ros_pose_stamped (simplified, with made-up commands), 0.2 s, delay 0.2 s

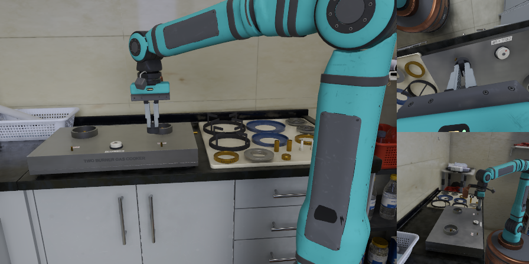R 450 353 148, 1 -1 -100, 1 100 -1, 11. Camera -461 302 402, 95 -9 -30, -10 -99 -2
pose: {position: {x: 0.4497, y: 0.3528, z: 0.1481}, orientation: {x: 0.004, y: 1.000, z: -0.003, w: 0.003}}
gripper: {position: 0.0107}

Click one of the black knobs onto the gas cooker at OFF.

pose: {position: {x: 0.4506, y: 0.4966, z: 0.1450}, orientation: {x: 0.000, y: 1.000, z: 0.001, w: 0.003}}
gripper: {position: 0.0002}
